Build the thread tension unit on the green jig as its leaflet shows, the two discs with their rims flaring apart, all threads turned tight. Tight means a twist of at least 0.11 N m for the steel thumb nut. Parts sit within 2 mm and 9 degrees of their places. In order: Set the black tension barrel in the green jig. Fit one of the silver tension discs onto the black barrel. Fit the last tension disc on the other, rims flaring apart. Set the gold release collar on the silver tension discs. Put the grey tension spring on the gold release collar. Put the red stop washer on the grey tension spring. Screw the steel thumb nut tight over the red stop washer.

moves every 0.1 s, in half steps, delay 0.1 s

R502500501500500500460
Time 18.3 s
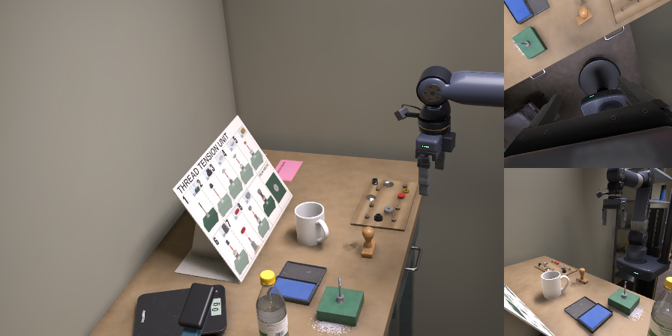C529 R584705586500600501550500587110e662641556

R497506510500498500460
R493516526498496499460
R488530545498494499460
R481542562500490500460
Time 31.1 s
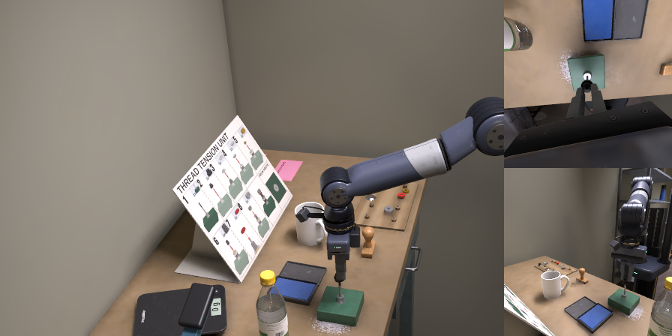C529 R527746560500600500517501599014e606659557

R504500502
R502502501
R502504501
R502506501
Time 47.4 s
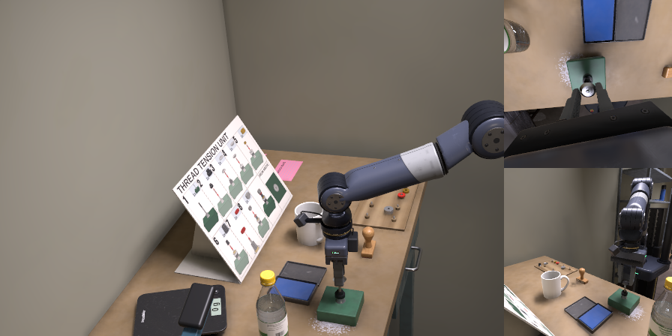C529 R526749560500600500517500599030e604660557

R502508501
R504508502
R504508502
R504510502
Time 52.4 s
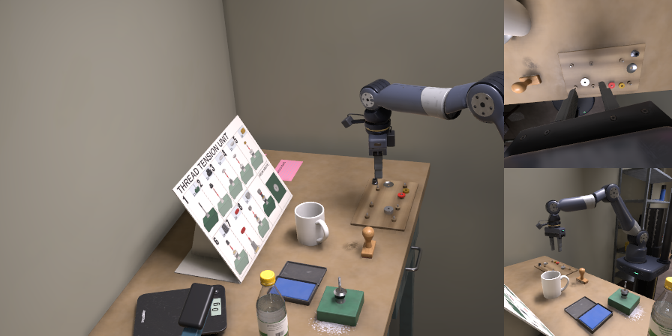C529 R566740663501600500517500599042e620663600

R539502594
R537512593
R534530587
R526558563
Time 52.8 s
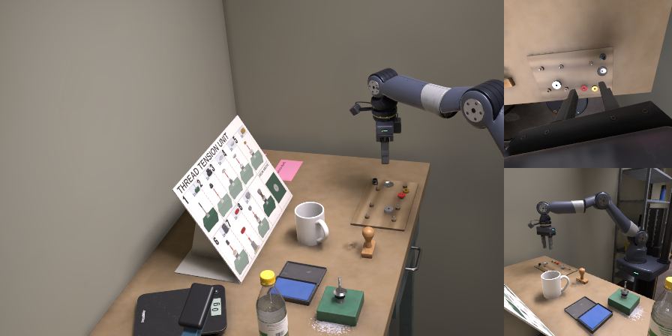C529 R574742684501600500517500599042e621673613

R518578539
R509576518
R504562505
R502544496
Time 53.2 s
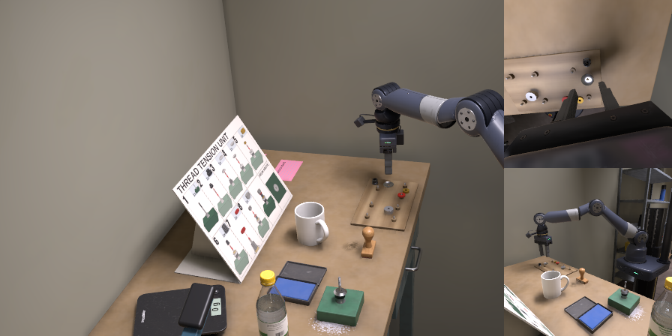C529 R578758692501600500517500599042e620683621

R501524498
R501510498
hold
hold
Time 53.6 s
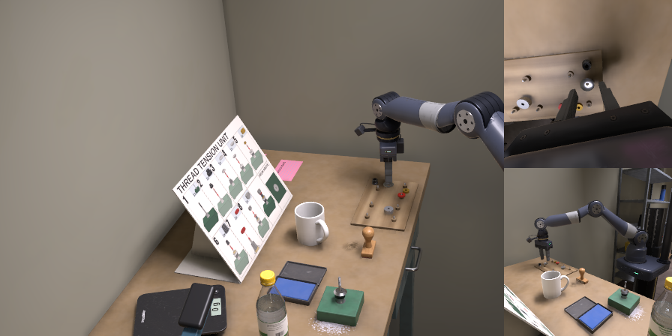C529 R578763692501600500517500599042e620685622

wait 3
R502498496
R500498496
R500498496
hold
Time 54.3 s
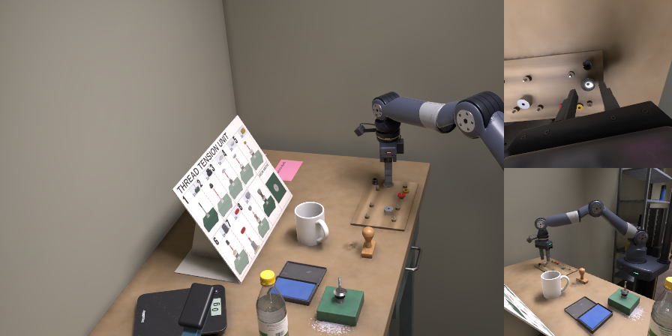C529 R577763692501600500517500599042e620685622

hold
R501506498499500502500
R501512498
R501516498
R501514498
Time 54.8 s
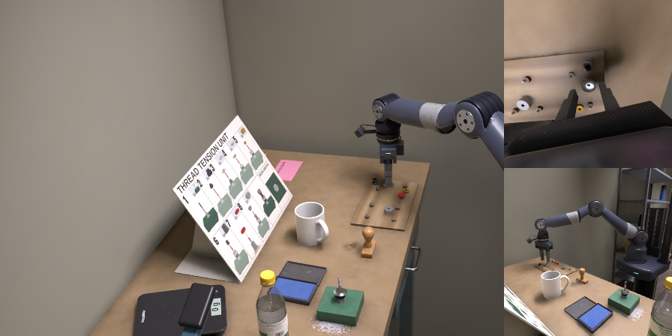C529 R577765692500600500517500599042e620685622

R501514498
R501514498
R501510498
R503506499
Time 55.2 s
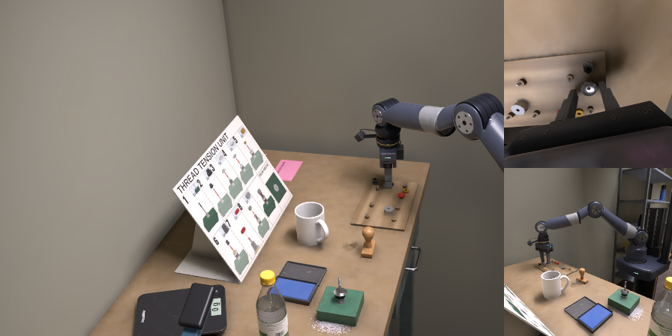C529 R577769692500600500517500599042e619686623

hold
hold
R501498498502500501481
hold
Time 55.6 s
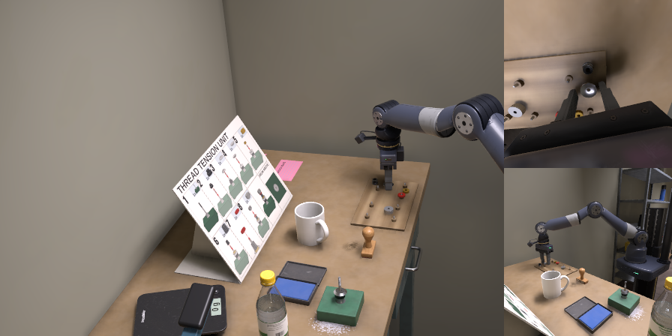C529 R577770692500600500517500599042e619686623

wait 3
R501498498500500500492
hold
hold
R503480499
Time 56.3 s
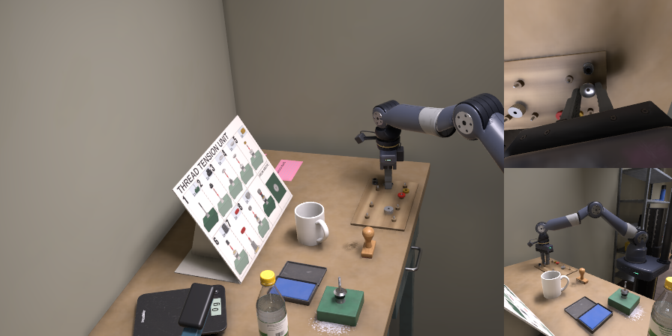C529 R577770692500600500517500599029e619686623

R503456499
R501430498
R500416496
R494408481
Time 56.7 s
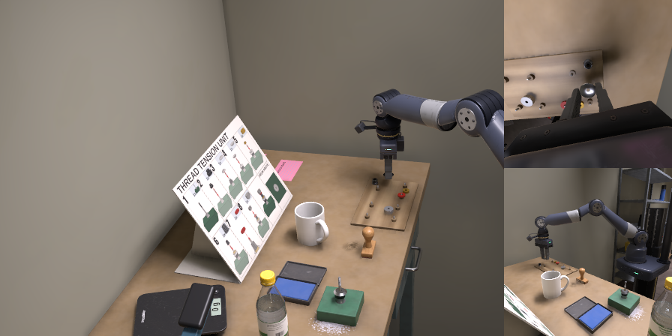C529 R577759691500600500517500599029e620683621

R487410464
R478432437
R470460415
R466480404
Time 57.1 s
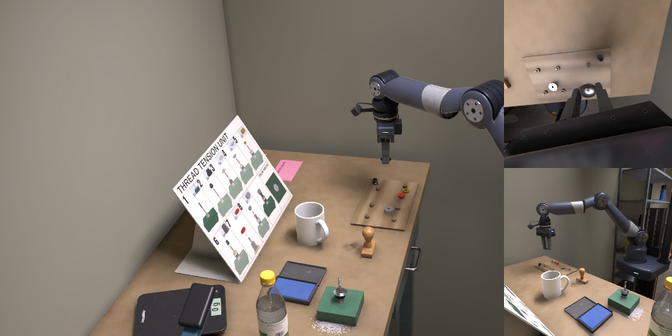C529 R573742681500600501517499599029e621674614

R466492399
R465498399
R464498400
R465498399
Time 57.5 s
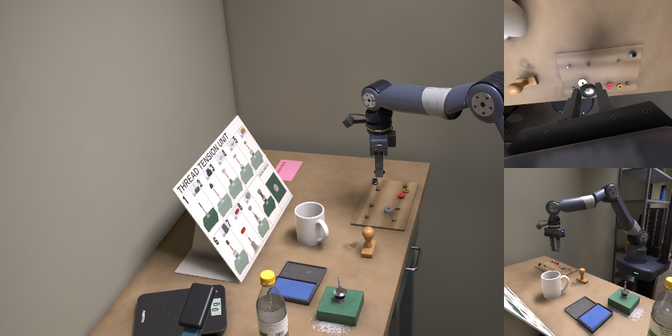C529 R565741660500600501517499599029e620664601

R465498399
R464498400
R465498401
R465498399
